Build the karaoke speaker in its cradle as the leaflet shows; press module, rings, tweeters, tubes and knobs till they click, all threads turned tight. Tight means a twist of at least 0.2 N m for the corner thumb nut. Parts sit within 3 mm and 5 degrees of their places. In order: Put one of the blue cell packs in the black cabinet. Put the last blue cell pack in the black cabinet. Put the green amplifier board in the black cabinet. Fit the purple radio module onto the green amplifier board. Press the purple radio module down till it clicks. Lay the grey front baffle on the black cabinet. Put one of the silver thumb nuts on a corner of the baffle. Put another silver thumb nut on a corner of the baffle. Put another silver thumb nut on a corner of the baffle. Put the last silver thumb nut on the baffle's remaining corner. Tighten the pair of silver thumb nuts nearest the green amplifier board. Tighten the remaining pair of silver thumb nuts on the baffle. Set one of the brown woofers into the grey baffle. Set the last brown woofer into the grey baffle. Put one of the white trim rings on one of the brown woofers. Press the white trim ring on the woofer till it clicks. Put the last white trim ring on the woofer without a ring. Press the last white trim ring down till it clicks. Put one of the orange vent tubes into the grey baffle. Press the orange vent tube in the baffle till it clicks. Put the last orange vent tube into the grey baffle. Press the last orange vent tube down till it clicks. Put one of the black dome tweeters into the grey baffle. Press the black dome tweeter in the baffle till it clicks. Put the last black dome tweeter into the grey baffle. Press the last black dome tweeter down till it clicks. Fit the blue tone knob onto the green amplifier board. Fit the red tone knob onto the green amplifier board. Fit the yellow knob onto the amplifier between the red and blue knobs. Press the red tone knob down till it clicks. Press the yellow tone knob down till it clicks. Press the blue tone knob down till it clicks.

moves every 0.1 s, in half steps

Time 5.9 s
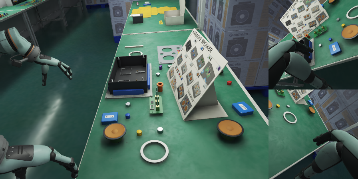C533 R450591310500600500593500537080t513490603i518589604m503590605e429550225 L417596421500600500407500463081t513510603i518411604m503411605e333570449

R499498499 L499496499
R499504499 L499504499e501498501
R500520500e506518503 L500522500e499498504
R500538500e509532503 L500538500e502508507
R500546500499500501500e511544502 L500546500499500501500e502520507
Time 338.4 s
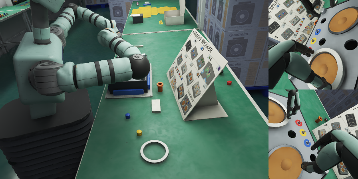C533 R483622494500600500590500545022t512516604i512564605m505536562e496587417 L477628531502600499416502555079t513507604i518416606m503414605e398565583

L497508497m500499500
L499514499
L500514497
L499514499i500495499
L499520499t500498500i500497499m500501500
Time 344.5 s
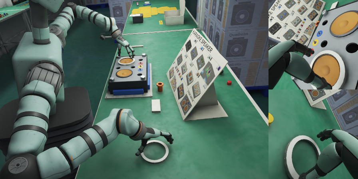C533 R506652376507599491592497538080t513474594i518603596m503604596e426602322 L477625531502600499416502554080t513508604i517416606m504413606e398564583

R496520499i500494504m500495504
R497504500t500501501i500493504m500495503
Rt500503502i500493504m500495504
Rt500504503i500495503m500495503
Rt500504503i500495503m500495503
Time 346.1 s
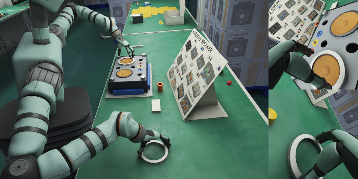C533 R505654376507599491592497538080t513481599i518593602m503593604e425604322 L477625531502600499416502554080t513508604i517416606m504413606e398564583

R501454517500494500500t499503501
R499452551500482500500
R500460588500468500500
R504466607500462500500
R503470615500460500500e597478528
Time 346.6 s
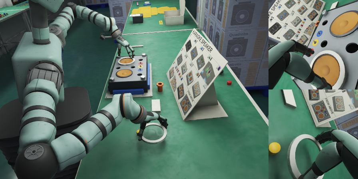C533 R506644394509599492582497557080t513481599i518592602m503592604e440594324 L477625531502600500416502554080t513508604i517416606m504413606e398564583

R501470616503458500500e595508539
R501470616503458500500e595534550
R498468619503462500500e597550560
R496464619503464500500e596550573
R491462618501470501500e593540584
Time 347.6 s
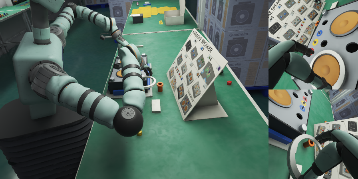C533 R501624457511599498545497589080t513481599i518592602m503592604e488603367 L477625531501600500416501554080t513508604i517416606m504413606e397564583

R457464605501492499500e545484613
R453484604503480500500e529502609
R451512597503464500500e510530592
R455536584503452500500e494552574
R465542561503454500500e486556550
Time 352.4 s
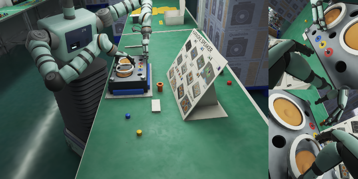C533 R476629501509599492588496547080t514481599i518592602m503592605e401612448 L507625530500600498503502600080t513508604i517416606m504413606e511564626

hold
hold
hold
Rt498502500i500493502
hold
hold
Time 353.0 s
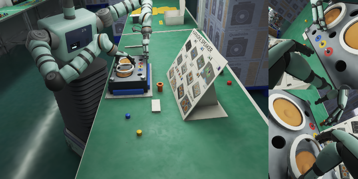C533 R477629502509599492588496547080t514481598i518592602m503592605e401612448 L507625531500600498503502600080t513508604i517416606m504413606e511564626

R495498487
R492498473499500499500
R492502471497500500500
R494506478497500500500
R497508489
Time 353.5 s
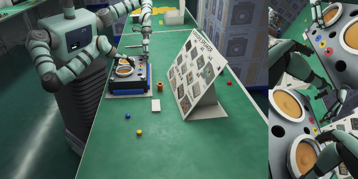C533 R476631496509599491588496547080t514481598i518592602m503592605e397612446 L507625531500600498503502600080t513508604i517416606m504413606e511564626

R497508497
R499508501
R499506501
R497502500
hold
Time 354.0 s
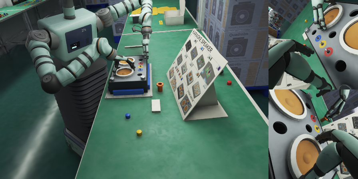C533 R476633496509599491588497547080t513481598i518592602m503592605e397614447 L507625531500600498503502600080t513508604i517416606m504413606e511564626

hold
Rt499501500i500497501m500497500
Rt501500500i500499500m500499500
Rt500499500i500501500m500501500
Rt497498499i500501499m500501499
Rt499497499i500502499m500502499
Rt501497497i500502498m500502498
Rt500493495i500507495m500509493
Rt499493494i500507495m500509493
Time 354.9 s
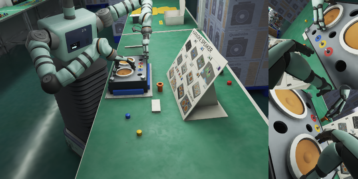C533 R476633496509599491588497547080t514478596i518597599m503598601e396614447 L507625531500600498503502600080t513508604i517416606m504413606e511564626

Rt499493494
Rt500500499
R497488500t500503503
R497472500503500500500
R497468497509500505500t500502502m500499500
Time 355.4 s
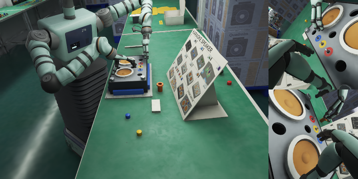C533 R476631496509599491588496547080t512474594i518602595m503604596e397612446 L507625531500600498503502600080t513508604i517416606m504413606e511564626

R496478496516500512500t500501501
R497488494516500512500i500501500
hold
hold
hold
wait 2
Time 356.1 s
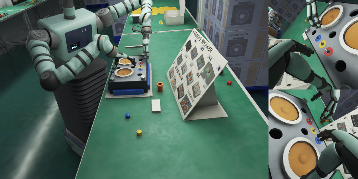C533 R475628495502600501588498547080t512475595i518603595m503603596e397610445 L507625531500600498503502600080t513508604i517416606m504413606e511564626

R497498503
hold
R497498500
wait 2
Rt500503502i500497503m500498502
Rt500508505i500491506m500493506
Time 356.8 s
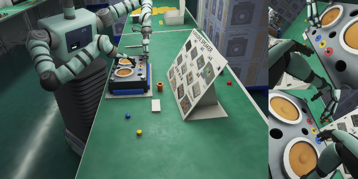C533 R475628495502600501588498547080t512477596i518602597m503602597e397610445 L507625531500600498503502600080t513508604i517416606m504413606e511564626

Rt500512507i500486509m500489508
Ri500486507m500488507
Ri500493503m500494503
Rt500506503i500496502m500494502
Rt500507502m500498500
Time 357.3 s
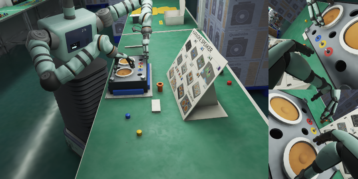C533 R475628495502600501588498547080t512489603i518588605m503589605e397610445 L507625531500600498503502600080t513508604i517416606m504413606e511564626

Rt501522504i499488503m500492501
R497498500t501502501i500498501m500499500
R497504500t500496499i500502499m500499500
R497512500m500501500
R499514501t500496499
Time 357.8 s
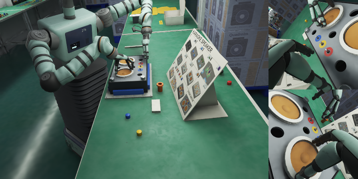C533 R475630495502600501588498547079t513493604i518583606m503586605e397611445 L507625531500600498503502600080t513508604i517416606m504413606e511564626

R499514501
R497520500
R497524500i500504499
R499524499i500505499m501501501
R499520499t502500500i500505498
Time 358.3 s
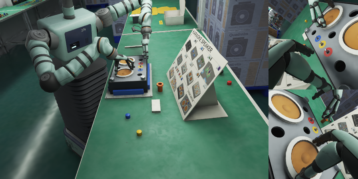C533 R475631496503600501588497547080t511492604i518585605m503586604e396612446 L507625531500600498503502600080t513508604i517416606m504413606e511564626

R499502499
R499482499e507492501
R497480500i500502499m501501501e507494501
Re503496500
Ri500502499m500499499
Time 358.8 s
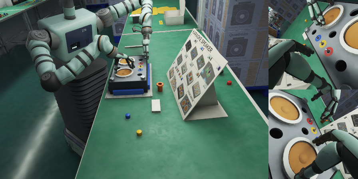C533 R475628495502600500588498547080t513492604i517584606m504587606e397611445 L507625531500600498503502600080t513508604i517416606m504413606e511564626

Rm499499499
hold
hold
R500498500
R500496500
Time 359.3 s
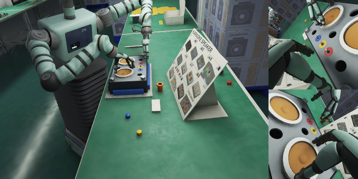C533 R475628495502600501588498547080t513492604i517583606m503586605e397610445 L507625531500600498503502600080t513508604i517416606m504413606e511564626

hold
hold
hold
R497486500
R494476500
R494482500
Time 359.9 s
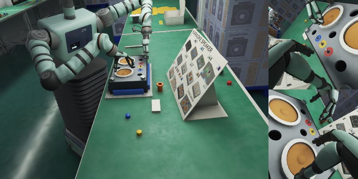C533 R475626495502600501588498547080t513492604i517583606m503586605e398609445 L507625531500600498503502600080t513508604i517416606m504413606e511564626

hold
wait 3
Rm500501500
Rt500499500i500505499m500502501
Rt500498499i500506498m500503500
hold
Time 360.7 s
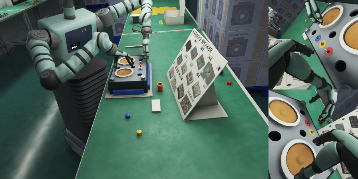C533 R475625495502600501588498547080t513491604i517587605m503588605e398608445 L507625531500600498503502600080t513508604i517416606m504413606e511564626

hold
hold
hold
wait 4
R517496491500510500500t500510501i500492501m500495500
R539496479500524500500i500491501m500490500
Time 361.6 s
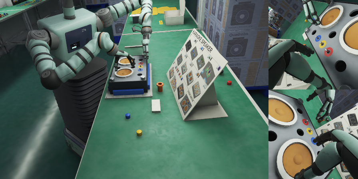C533 R478625494501600501591499542077t513495604i517584605m503587605e399608445 L507625531500600498503502600080t513508604i517416606m504413606e511564626

R561496470500536500500t499509501i500493500m500488500
R577494462500546500500t499505500i500494500m500494500
R586496455500552500500i500498500m500499500
R592496452500556500500t500509501i500494501m500498501
R592500452499556499500t500501500i500498500m500498500
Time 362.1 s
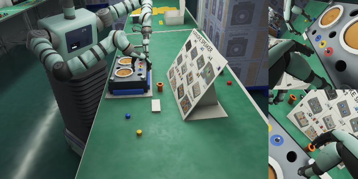C533 R501625482500600501600500497059t512505605i517576605m503578605e411602451 L507625531500600498503502600080t513508604i517416606m504413606e511564626

R589508454499554499500
R579524459499550499500t500497500
R567538467499542499500
R540542477499526499500
R515538490497512497500
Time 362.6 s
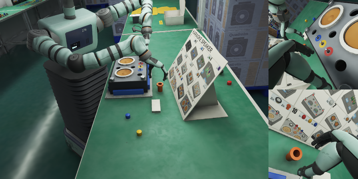C533 R519634473499600501593501462061t512503605i517576605m503576605e425599464 L508625531500600498503502600080t513508604i517416606m504413606e511564626

R503522497
hold
R497498500
hold
R497500503t500502500i500496500m500497500
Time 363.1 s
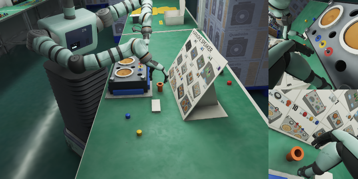C533 R519636473500600500592500461061t512503605i517576605m503576605e425601465 L507625531500600498503502600080t513508604i517416606m504413606e511564626

R505512513t500505500i500494500m500495500
R512524519i500494500m500495500
R509532517t500504500i500494500m500495500
R503534511t500504500i500495500m500495500
R499522504t500504500i500495500m500495500
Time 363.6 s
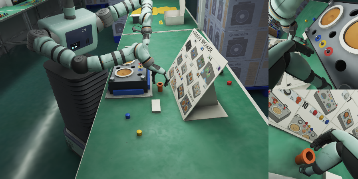C533 R522644477500600500592500461046t513509605i517566605m503568605e427604469 L507625531500600498503502600080t513508604i517416606m504413606e511564626

Rt500504500i501495500m500495500
Rt500504500i501495500m500495500
Rt500504500i500496500m500495500
Rt500504500i500496500m500495500
Rt500504500i500496500m500495500
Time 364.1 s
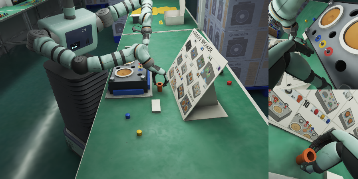C533 R522645477500600500592500461033t513514605i518560605m503561605e427604470 L507625531500600498503502600080t513508604i517416606m504413606e511564626

Rt500505500i500496500m500495500
Rt501500500i500498500m500495500
Rt500503500m500500499
Rt500509498i500496499m500499499
Rt500515497i499493498m500498499
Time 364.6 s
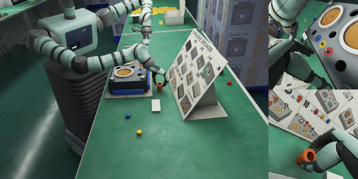C533 R522645477500600500592500461029t513516604i518558605m503559605e427604470 L507625531500600498503502600080t513508604i517416606m504413606e511564626

Rt501515497i499492498m500496499
Ri499491498m500494499
Ri500491498
hold
R494494500500502500500
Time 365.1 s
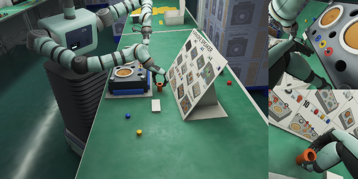C533 R522645477500600500592500461028t513517604i518557605m503558605e427604470 L507625531500600498503502600080t513508604i517416606m504413606e511564626

hold
hold
hold
R496472502
R492444503
R481420512500498500500
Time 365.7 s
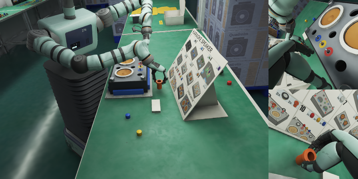C533 R521639477500600500592500461028t513517604i518557605m503558605e427602468 L507625531500600498503502600080t513508604i517416606m504413606e511564626

R467404521
R447406533500498500500
R432418543
R417440554499496501500
R406462563e475488468
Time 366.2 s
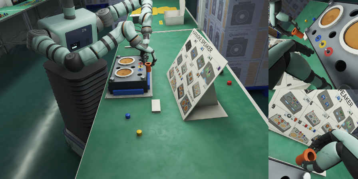C533 R506617487501600499593499463028t513517604i518557605m503558605e422596460 L507625531500600498503502600080t513508604i517416606m504413606e511564626

R400480566500496503500e475488471
R400492566500496503500e479486475
R399498567500496503500e485480481
R399500567500496503500e491472486
R405504564500496503500e496468493
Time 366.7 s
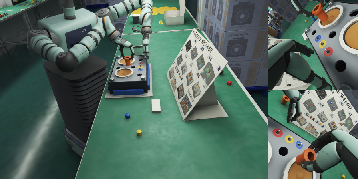C533 R480615505501600498594498466028t513517604i518557605m503558605e417591454 L507625531500600498503502600080t513508604i517416606m504413606e511564626

R412510560500496503500e501470499
R438522540
R465534522
R485524510
hold
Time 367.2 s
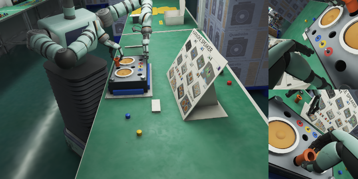C533 R466621515500600498595499468028t513517604i518557605m503558605e418589454 L507625531500600498503502600080t513508604i517416606m504413606e511564626

hold
hold
R503502497502498513500
R508508494504498523500
R506508497503500517500t500514497m501494498
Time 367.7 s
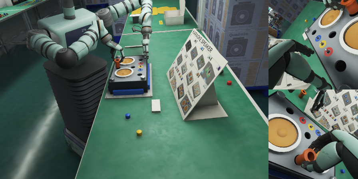C533 R467623514490599500594510469028t513517604i518557605m503558605e418589454 L507625531500600498503502600080t513508604i517416606m504413606e511564626

R501506499
R499504499
R499500499
R497500500497500494500
R493500502495500487500
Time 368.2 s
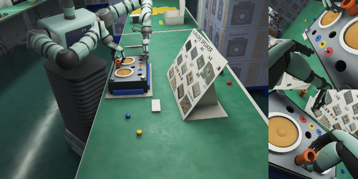C533 R467624514491600499595508468028t512517604i518557605m504558605e418590454 L507625531500600498503502600080t513508604i517416606m504413606e511564626

R489500503495500482500e494520497
R487502505495500482500
R489502503497500489500
R494500500
hold
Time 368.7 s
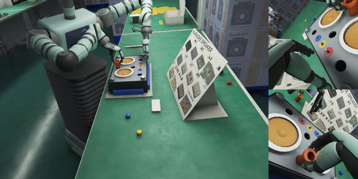C533 R466625514502600496595497468028t512517604i518557605m504558605e418592454 L507625531500600498503502600080t513508604i517416606m504413606e511564626

hold
R496488499
R496476499
R497480500
hold
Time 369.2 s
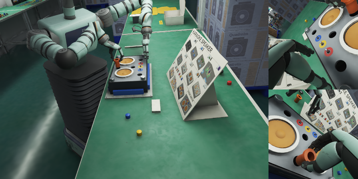C533 R466622514502600496595497468028t512517604i518557605m504558605e418589454 L507625531500600498503502600080t513508604i517416606m504413606e511564626

hold
hold
R500498500502500507500
R503500497506500514500
R504502496508500515500
R503502497506500514500
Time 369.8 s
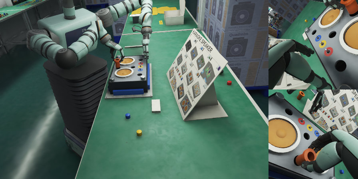C533 R467623514493600499595506469028t512517604i518557605m504558605e418589454 L507625531500600498503502600080t513508604i517416606m504413606e511564626

R500504500503500508500
R499506501
R500504500
R501500499
R499500499497500494500
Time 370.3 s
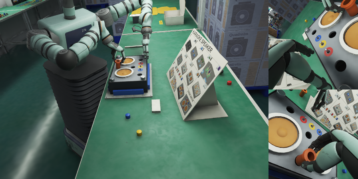C533 R468624514489599501594510469028t512517604i518557605m504558605e418590454 L507625531500600498503502600080t513508604i517416606m504413606e511564626

R493500502497500489500e496518499
R487500505497500483500t502514498
R486500503494500480500
R490500502495500487500
hold
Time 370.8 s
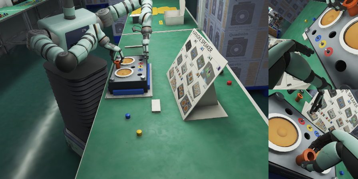C533 R466625514502600497595497468028t513517605i518557605m504558605e417592454 L507625531500600498503502600080t513508604i517416606m504413606e511564626

hold
hold
hold
R497512500
R497526500
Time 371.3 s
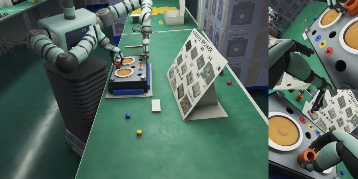C533 R466627514502600496595497468028t513517605i518557605m504558605e417594454 L507625531500600498503502600080t513508604i517416606m504413606e511564626

R497530500
R497528500
R496516502
hold
R497500500
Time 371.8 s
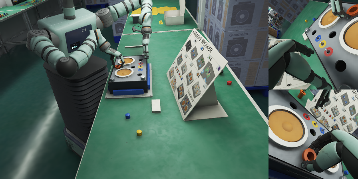C533 R466632514502600497595497469028t513517605i518557605m504558605e416599454 L507625531500600498503502600080t513508604i517416606m504413606e511564626

hold
Rt500510498i499494499m500496499
Rt500504500i500498500m500498500
Rt500499500i500501500m500501500
hold
